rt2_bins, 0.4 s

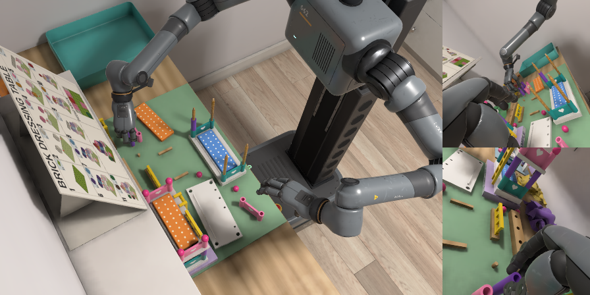R 654 -165 82, 0 0 -100, 45 89 0, 9, tips 17 33 123, 25 59 125, 6 58 125, -13 40 62. L 396 308 247, 13 -32 -94, -36 87 -35, 96, tips 17 13 122, 29 -106 123, 6 -107 125, -18 -107 121. Base. Camera 860 647 1415, -29 -41 -86, -87 49 6

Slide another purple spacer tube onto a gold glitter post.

0 116 144 162 128 128 145 255 128 128 128 128 128 128 128 128 128 128 128 125 128 128 128 128 128 128 0 128 128 128 128 128 128 128 128 128 128 128 128 128 128 128
